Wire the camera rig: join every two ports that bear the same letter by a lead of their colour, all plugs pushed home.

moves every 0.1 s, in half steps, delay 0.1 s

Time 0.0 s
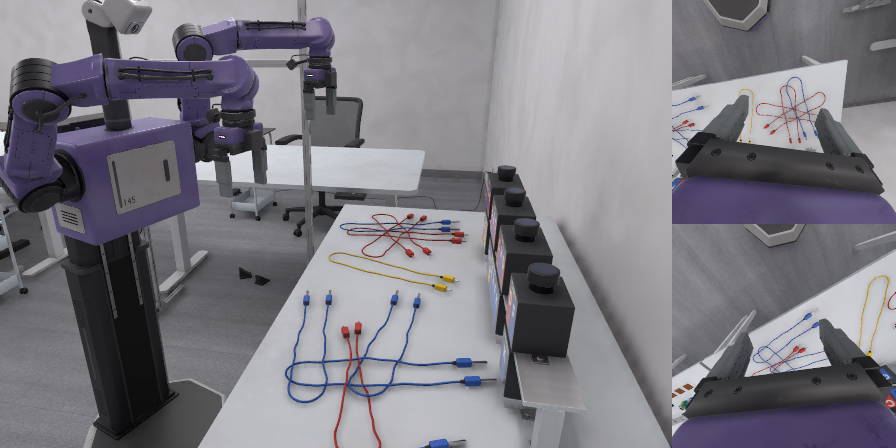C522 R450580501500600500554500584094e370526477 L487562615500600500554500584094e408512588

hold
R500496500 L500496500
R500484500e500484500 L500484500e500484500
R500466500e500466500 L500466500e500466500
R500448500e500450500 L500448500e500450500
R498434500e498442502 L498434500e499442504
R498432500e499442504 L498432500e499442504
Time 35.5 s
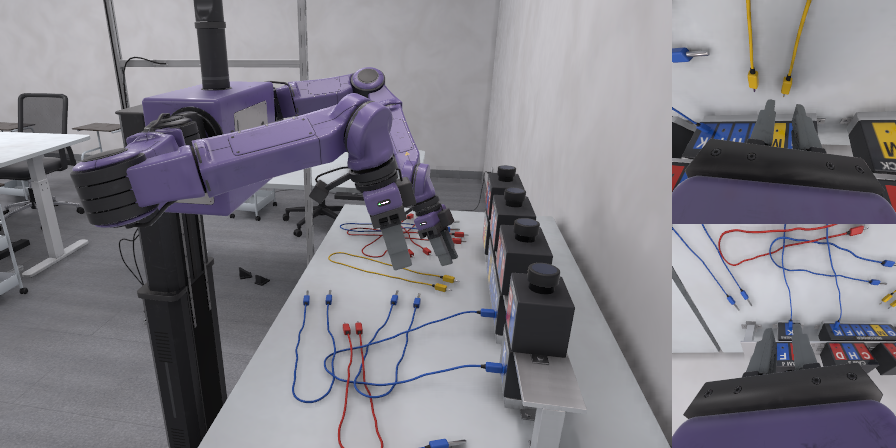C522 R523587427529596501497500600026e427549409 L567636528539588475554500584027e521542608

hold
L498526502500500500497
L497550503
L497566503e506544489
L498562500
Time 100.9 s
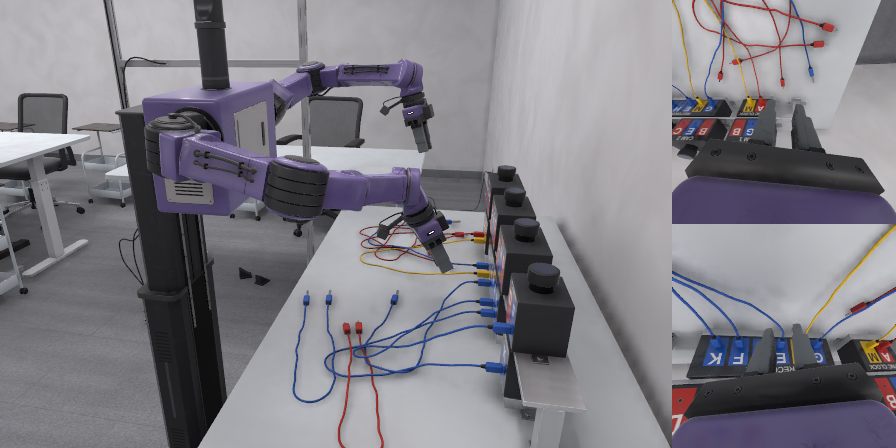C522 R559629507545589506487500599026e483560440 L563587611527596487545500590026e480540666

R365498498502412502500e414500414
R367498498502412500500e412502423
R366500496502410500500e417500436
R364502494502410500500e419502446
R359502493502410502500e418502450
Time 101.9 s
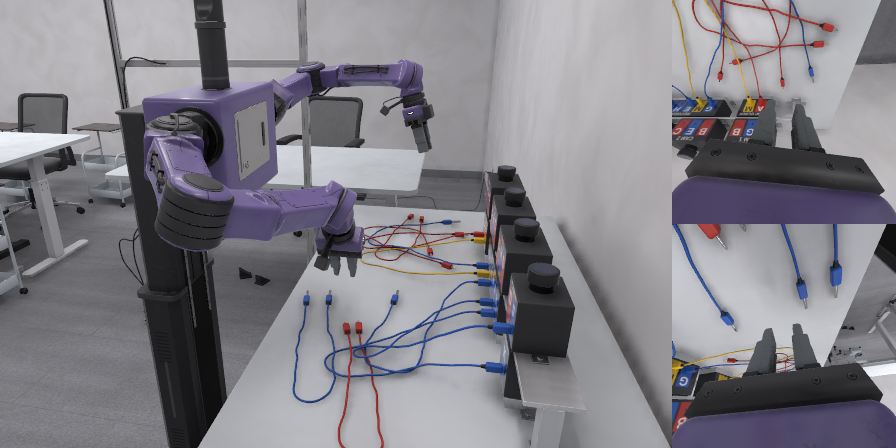C522 R500631505508588546402499518026e450560414 L563587611527596487545500590026e480540666

R456534497
R483518497500490500500
hold
R498502500
hold
R500502500
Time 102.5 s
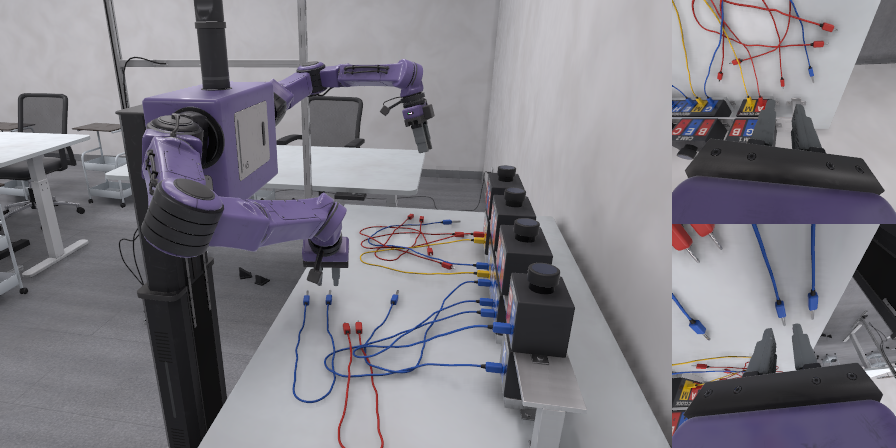C522 R493635504501588547400499505026e446562413 L563587611527596487545500590026e480540666

R500522500500502500500
R502550502e505526505
R500566502500504498500
R502568502500502498500
R500550500
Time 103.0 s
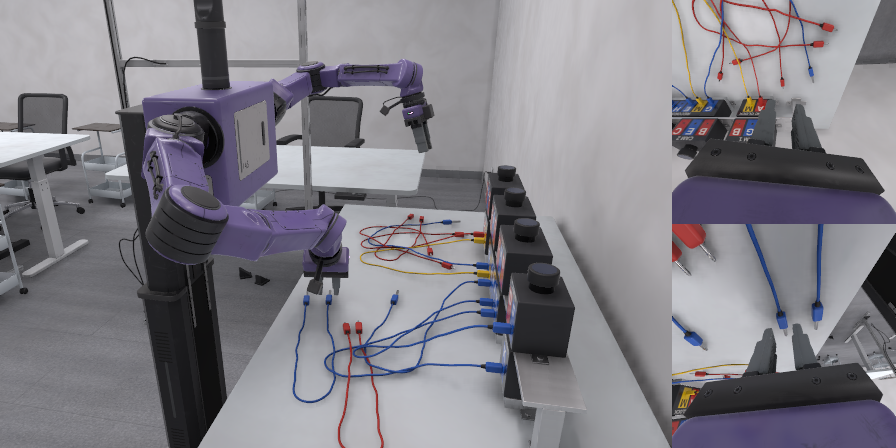C522 R493641504502588547400499506026e447565414 L563587611527596487545500590026e480540666

R500528500500500500474
R500510500
hold
hold
R500500500
R502480500500502500500
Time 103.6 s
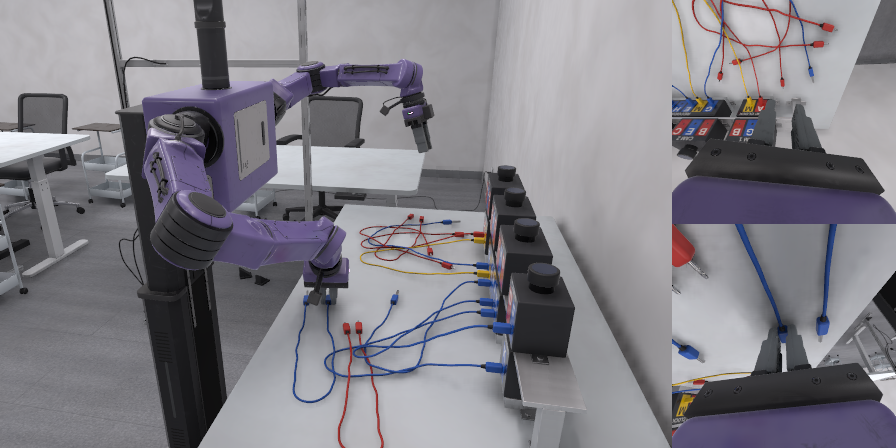C522 R493648504502588547400499506013e448567414 L563587611527596487545500590026e480539666

R506452499500508500500
R533422499500526498500
R565406498500550500500
R596410498500570500500e519474504
R614422498500580500500e537478512
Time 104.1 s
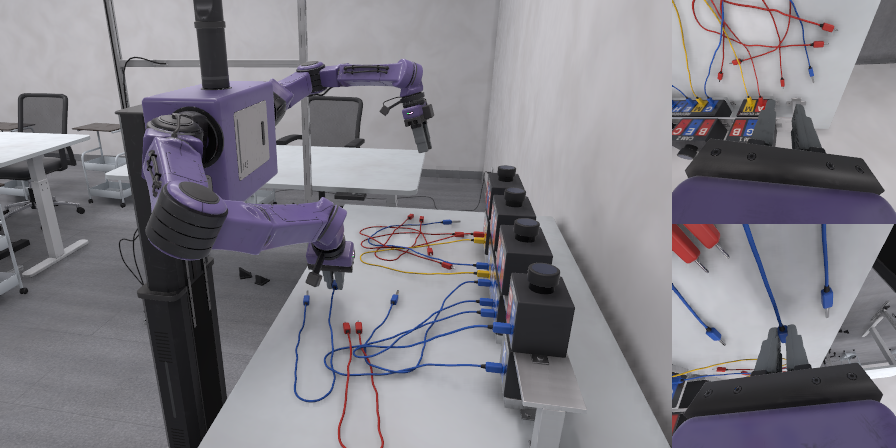C522 R499636504511588546403500523013e447563413 L563587611527596487545500590026e480540666

R623444500500586500500e554488521
R627464501500588500500e568494530
R625484500500588500500
R624496498500588498500
R623508492500588498500
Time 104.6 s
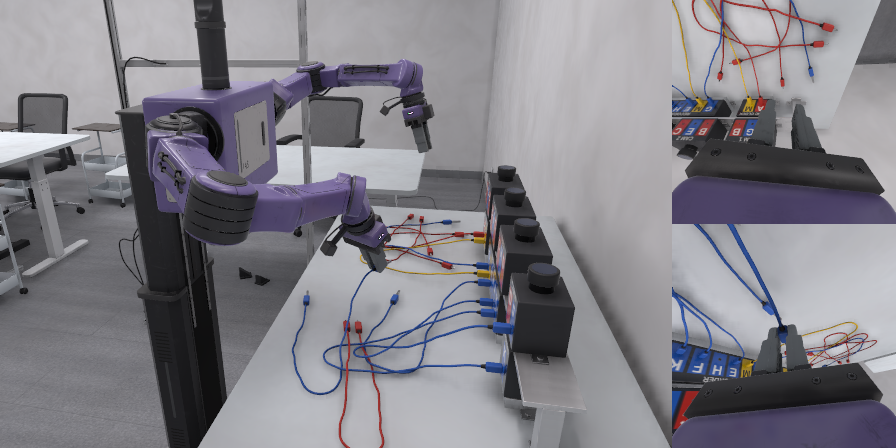C522 R524627504534589532433499574013e458560418 L563587611527596487545500590026e480540666

R622516488500590498500e580510560
R625522483500590498500e578518567
R628524479500588498500e578520577
R630532476500584498500e576522586
R629540472500580498500e573522595
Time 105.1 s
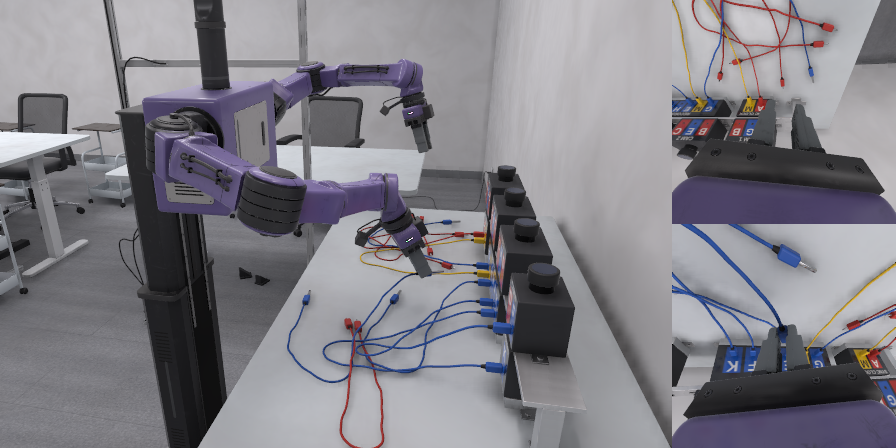C522 R550630501546589506488500599013e474562430 L563587611527596487545500590026e480540666

R611544476500560498500e557524584
R588542479500536498500e539524565
R554530486
hold
hold
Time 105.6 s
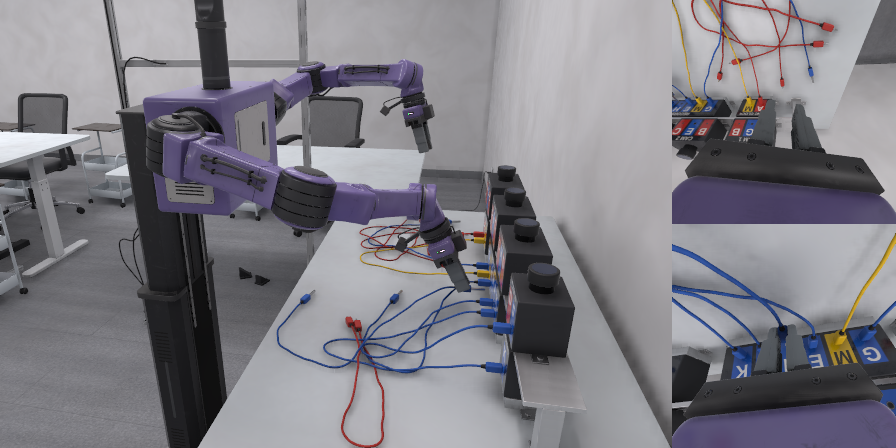C522 R569637497546588490521500598013e485566446 L563587611527596487545500590026e480540666

R500504498
hold
hold
hold
hold
R504502499
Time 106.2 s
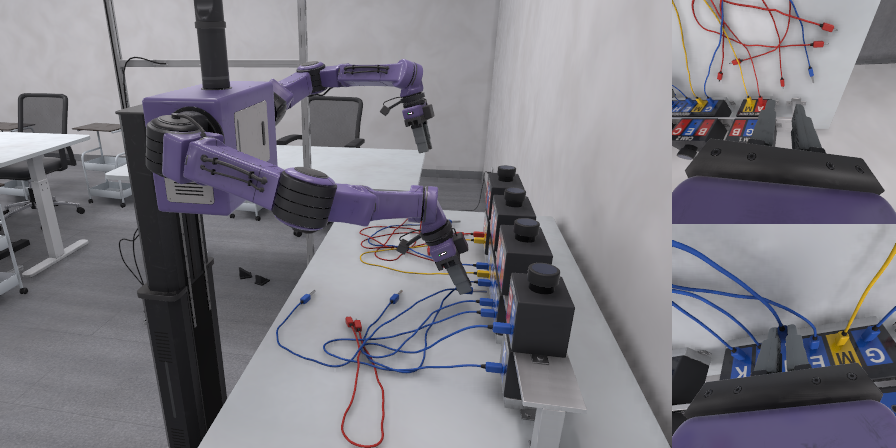C522 R569638497546588490521500598013e485567446 L563587611527596487545500590026e480540666

R508502500
R512502499
R514502499
R514500497
R514500497
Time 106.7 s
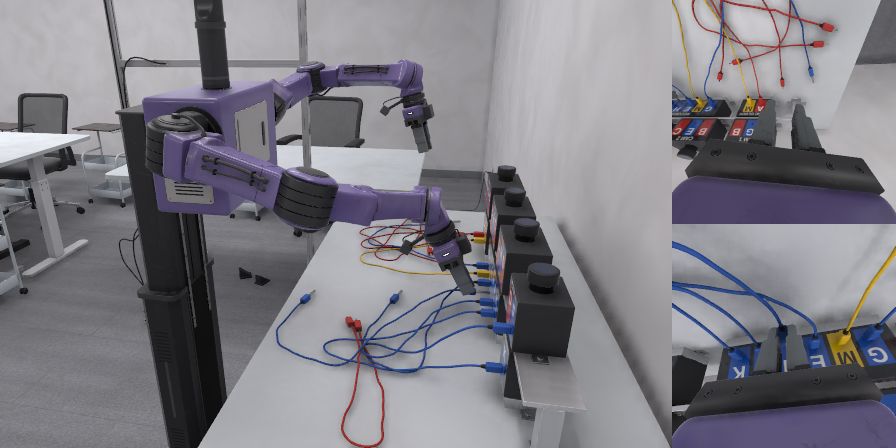C522 R571639496546588490521500598013e486567447 L563587611527596487545500590026e480540666

R514500497
R516500497
R518500496
R518502496
R516502497
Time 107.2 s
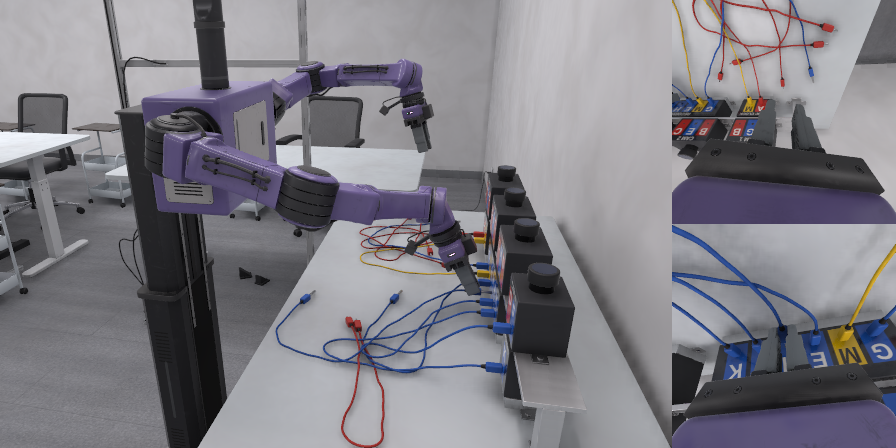C522 R574638496546588490521500598013e487567449 L563587611527595487545500590026e480540666

R516500497
R518502496498500498500
R520502496
R518502496
R520500496500500500500
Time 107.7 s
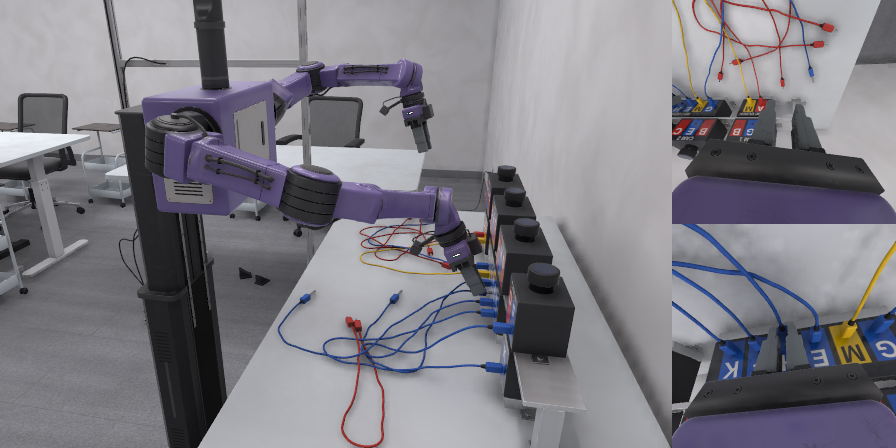C522 R577638495546588490521500598013e488567451 L563587611527595487545500590026e480540666

R522502495
R525502495
R525502495
R523502495e503510512
R523502495
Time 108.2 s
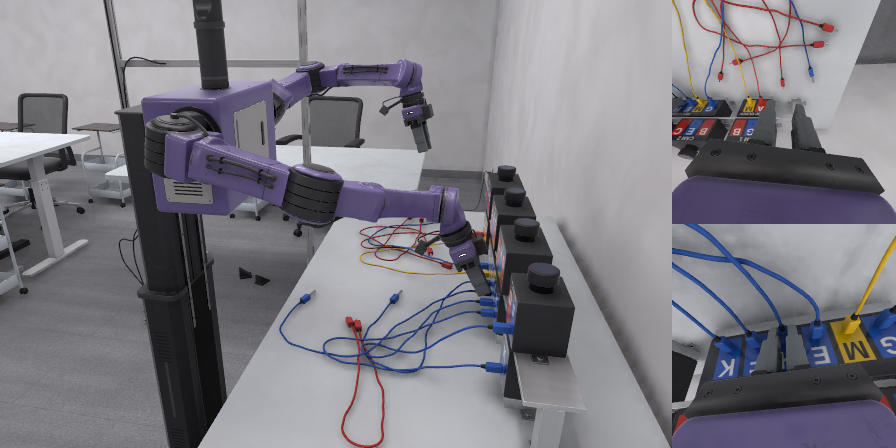C522 R579638495545588490521500598013e489567453 L563587611527595487545500590026e480540666

R525502495
R531502493
R535502492
R508506500500500500500
R508504498499500496500
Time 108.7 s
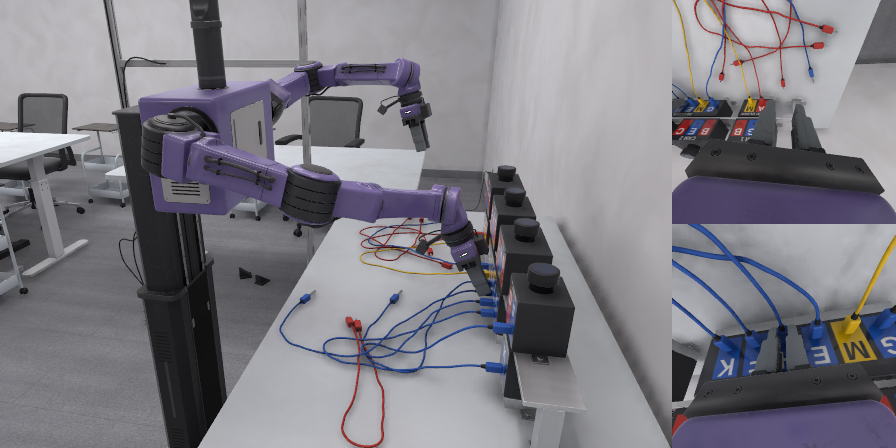C522 R579638495544589490521501598013e489568455 L562586611527595487545500589026e480539666

hold
hold
R510504500
hold
hold
